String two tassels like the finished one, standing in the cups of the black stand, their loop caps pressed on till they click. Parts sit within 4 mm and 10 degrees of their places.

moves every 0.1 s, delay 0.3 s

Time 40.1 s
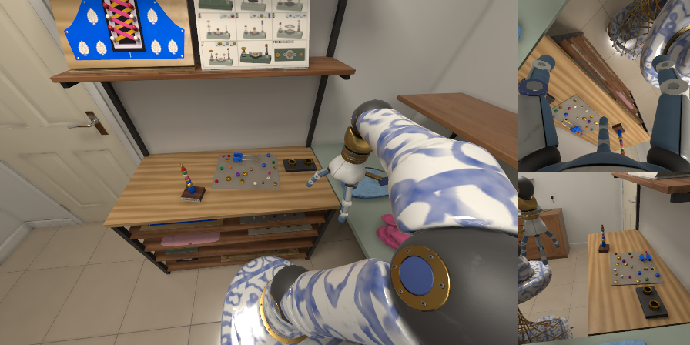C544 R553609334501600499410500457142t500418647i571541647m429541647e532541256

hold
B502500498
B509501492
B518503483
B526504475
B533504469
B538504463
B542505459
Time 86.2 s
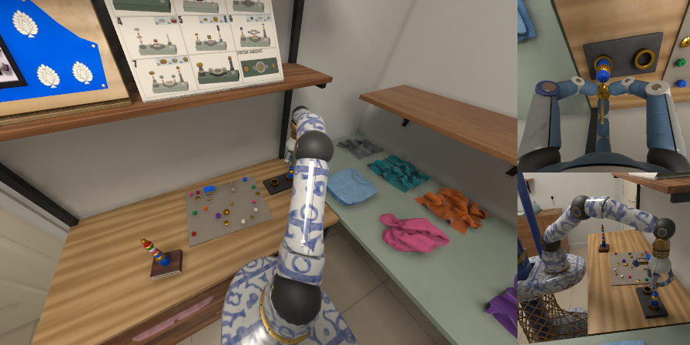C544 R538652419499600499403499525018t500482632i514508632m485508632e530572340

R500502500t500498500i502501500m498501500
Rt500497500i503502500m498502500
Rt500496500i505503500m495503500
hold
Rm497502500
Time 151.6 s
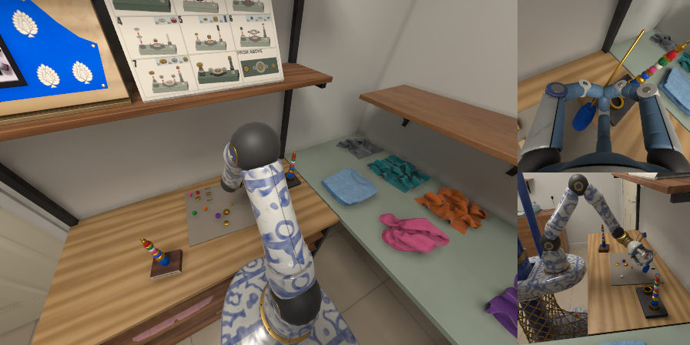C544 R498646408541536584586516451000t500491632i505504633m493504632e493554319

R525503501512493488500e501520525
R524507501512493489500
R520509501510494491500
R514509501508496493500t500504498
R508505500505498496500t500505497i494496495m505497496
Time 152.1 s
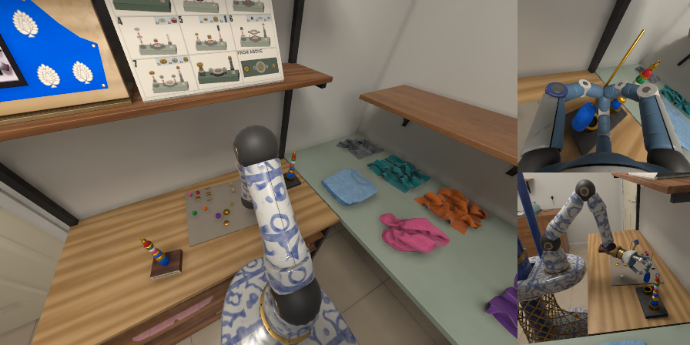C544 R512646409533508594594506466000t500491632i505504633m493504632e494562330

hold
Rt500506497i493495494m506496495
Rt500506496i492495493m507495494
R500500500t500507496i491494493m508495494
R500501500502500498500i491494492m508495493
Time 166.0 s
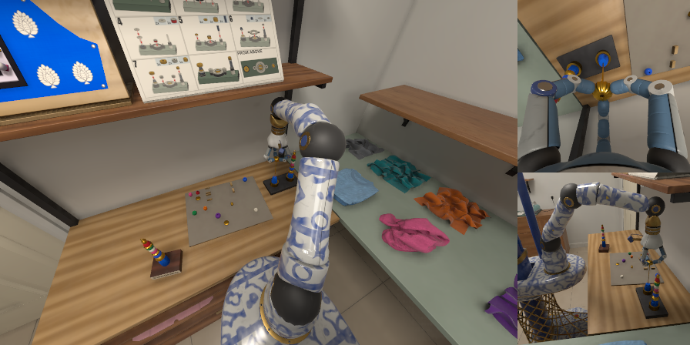C544 R515636408500600500410500544025t500477633i517509633m483509633e530560329

R500501500
R500506500
R500513500
R500521500
R500526499
R500528499
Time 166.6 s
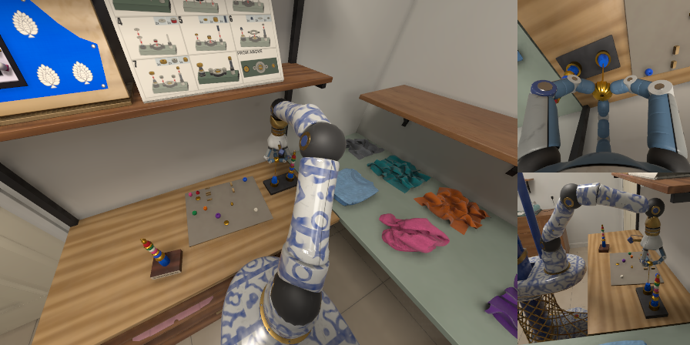C544 R515638408500600500410500544025t500477633i517509633m483509633e530561330

R500527500i497499498m503498498
R500523500t500501499i499499499m501499499
R500516500t500499500i501500500m499500500
R500508499t500498500i501501500m499501500
Rt500497500i502501500m498501500
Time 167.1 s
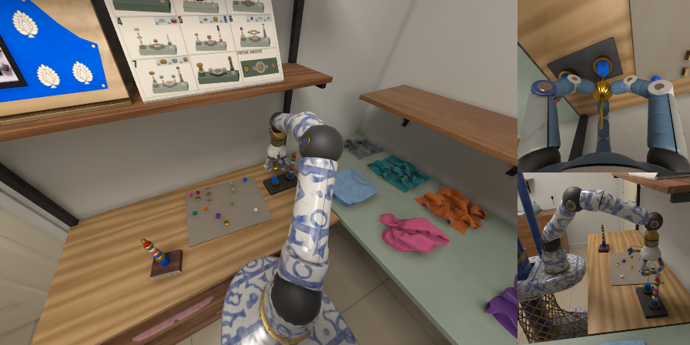C544 R515653408500600499410500544025t500477633i517509633m483509633e531564333

Rt500495500i506504500m495504500
Rt500497500i506504500m494504500
hold
Ri502502500
hold
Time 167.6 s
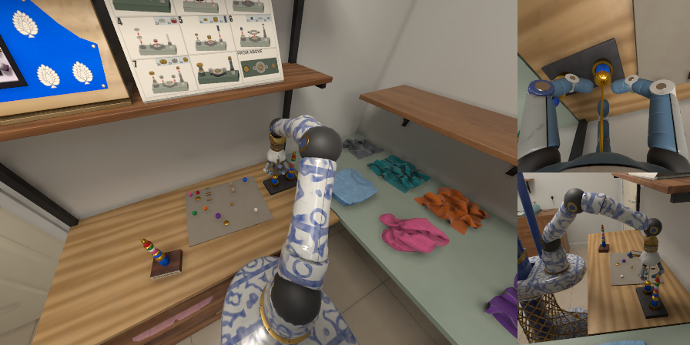C544 R515655408500600500410500544033t500473633i521511633m479511633e531564334

R497496498
R492492495t500502500i499500500m501500500
R480493491m502499500
R467499489t500501500e490495497
R460509497
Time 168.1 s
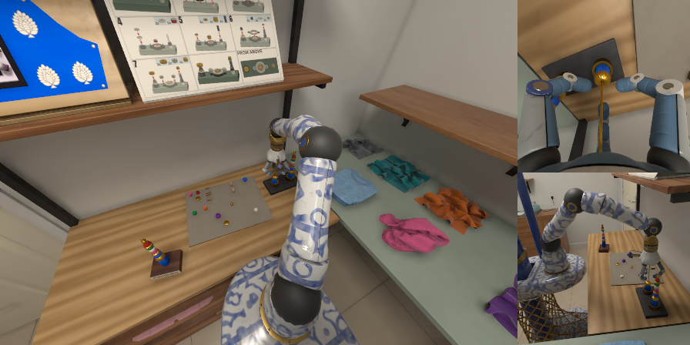C544 R514654407500600500410500544039t500473633i524513633m476514633e530563332

R460520509
R460526518
R460527520500500501500
R463526519
R465526518
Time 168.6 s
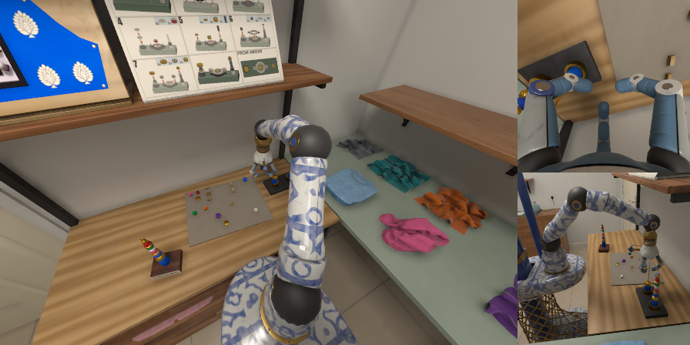C544 R493660409500600499410500544036t500474633i523513633m478513633e522568339

R472521515
R481514511
R491507506
R497503502
R500500500
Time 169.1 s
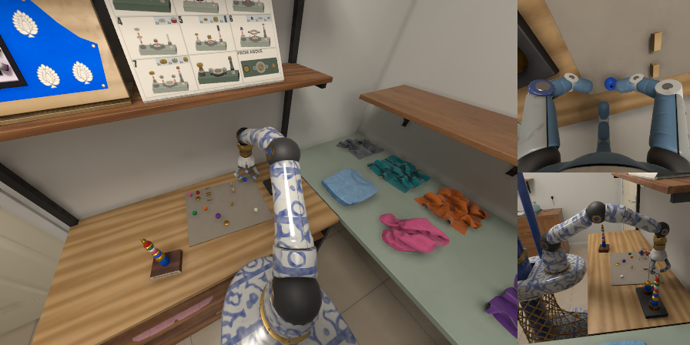C544 R477672417499600499411500545036t500474633i523513633m478513633e510583349

hold
hold
hold
R500504500
R500510500
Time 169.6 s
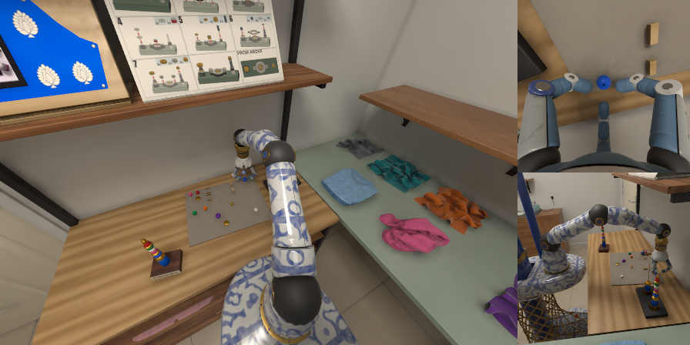C544 R476673418499600499411499545036t500474633i523513633m478513633e510584349

R500513500
R500514500t500502500i498499500m502499500
R500513500t500504500i496497500m504498500
R500511500t500504500
R500507500t500504500i496497500m504497500
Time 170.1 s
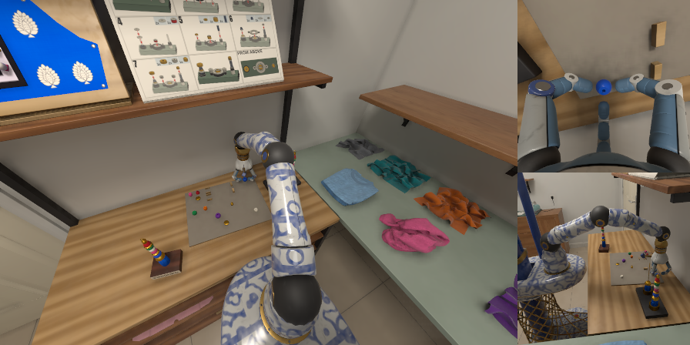C544 R475679418499600499411499545036t500474633i523513633m478513633e510586350

Rt500503500i495498500m504497500
Rt500503500i495498500m504497500
Rt500503500i495498500m505498500
Rt500499499i499499499m501500499
Rt500501498i497498497m503499497
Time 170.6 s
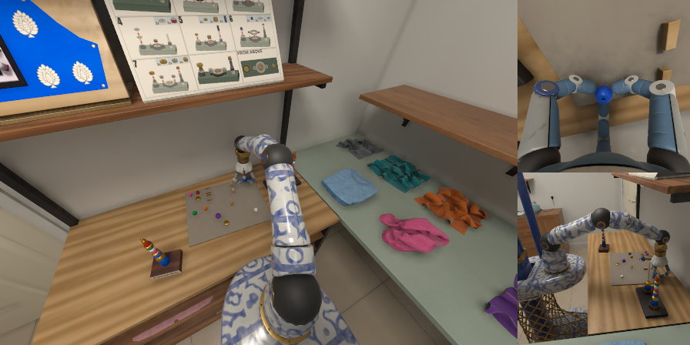C544 R475682418499600499411499545022t500480633i516510633m484509633e509588351

R500499500t500502497i496497496m505497496
R500493500t500503498i496498497m504498497
R501485500t500503499i496498498m504498498
R503475499
R507465499
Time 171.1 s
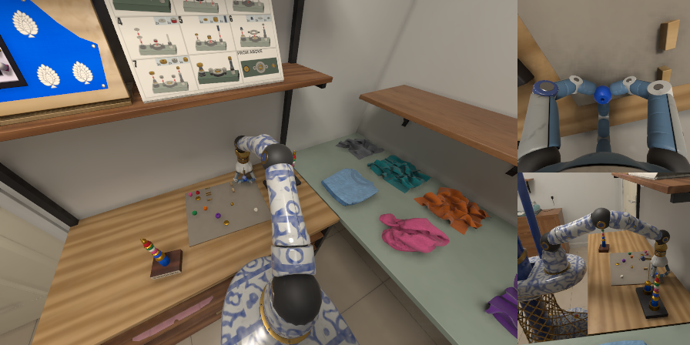C544 R475680418499600499411499545021t500480631i516509632m485508632e509587350

R515459498
R521456496
R524456495
R526456495
R527457496
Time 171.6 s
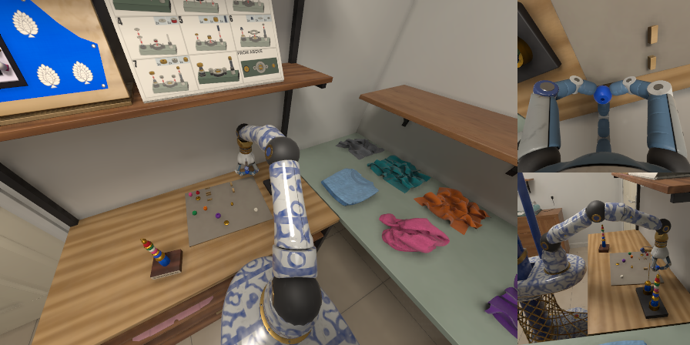C544 R482661417499600500410499545021t500480632i515509632m485509632e514577345

R528458496e515485488
R530463495e516487488
R535469494m503497498e516488487
R537479493
R538489494
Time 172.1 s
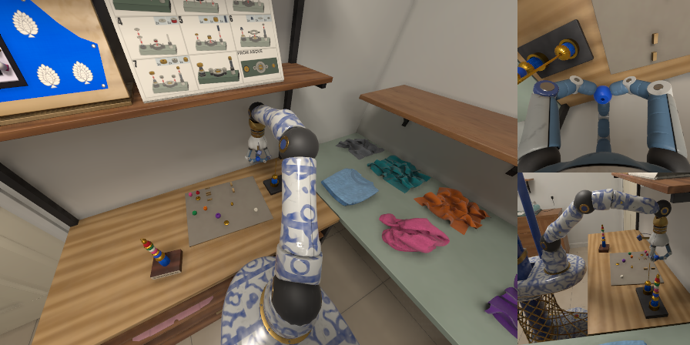C544 R497638414499600500410499544021t500480632i515509632m485509632e522566337

R531496495
R521500496
R510500498
hold
hold
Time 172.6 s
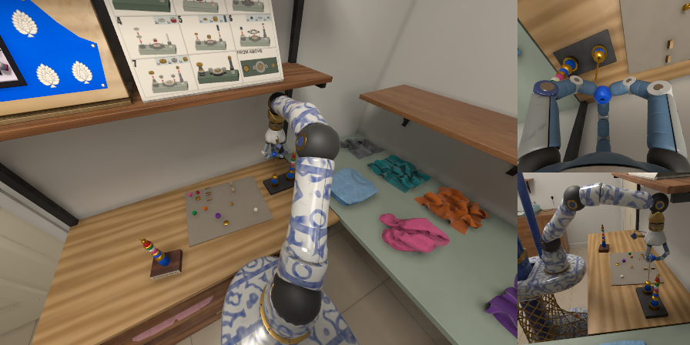C544 R514632411499600500410499544020t500480632i515509632m485508632e529562331

R500500500
hold
R500501498
R500501496
R501501495
R501502495
R500503497
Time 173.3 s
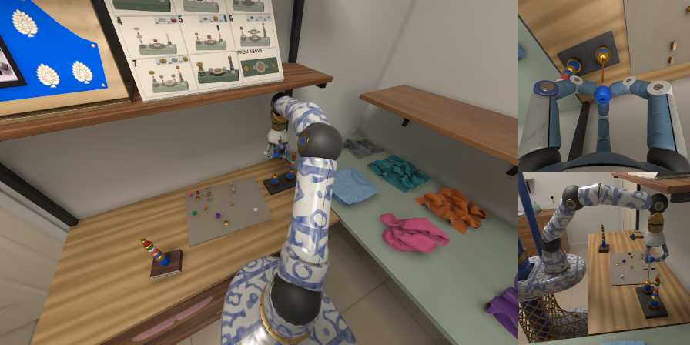C544 R515632410499600500410499544020t500480632i515509632m485508632e530561330

R500503499
R500503500
R500504500
R500505500
R500505500
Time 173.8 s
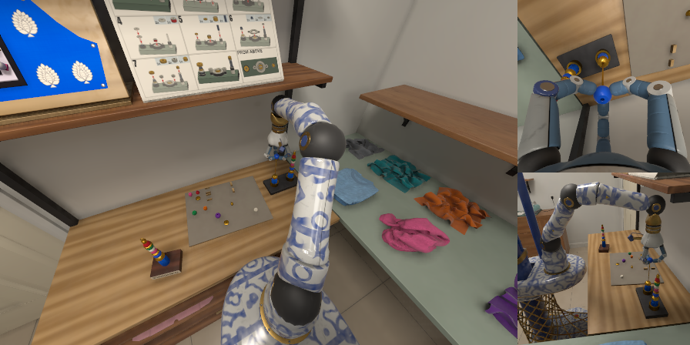C544 R515634409499600500410499544020t500480632i515509632m485508632e530560329

hold
Ri497497499m503497499
hold
hold
R500506500
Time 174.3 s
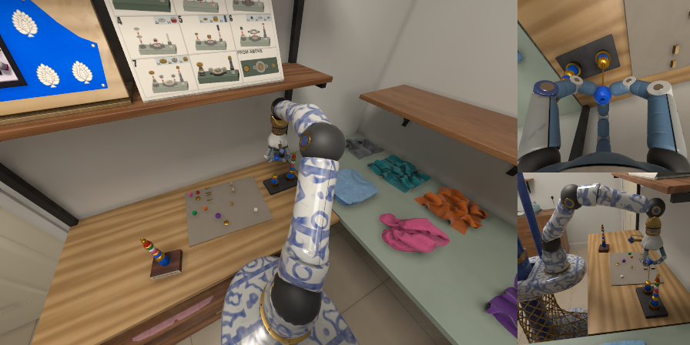C544 R515636409499600499410500544021t500480632i515509632m485508632e530560330

R500514499
R500521499
R500525500
R500527500
R500527499i498498498m503498498
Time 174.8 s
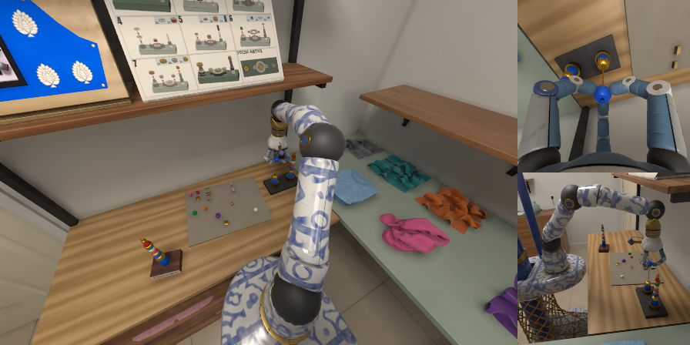C544 R515641409499600499410500544021t500480632i515508632m484508632e531561331

R500522499t500501500i499499500m501499500
R500516500t500499500i501500500m499500500
R500508500t500498500i501501500m499501500
Rt500498500i502501500m498501500
Rt500498500i502501500m498501500
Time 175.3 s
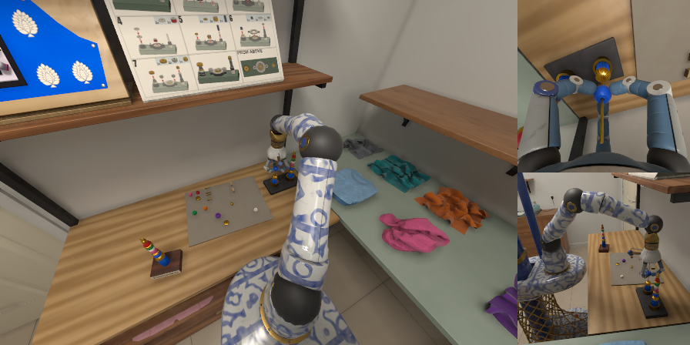C544 R515654408499600499410499544021t500480632i516508633m484508633e531565334

Rt500496500i504502500m496502500
Rt500498500i504502500m496503500
Ri503502500
hold
R496496497
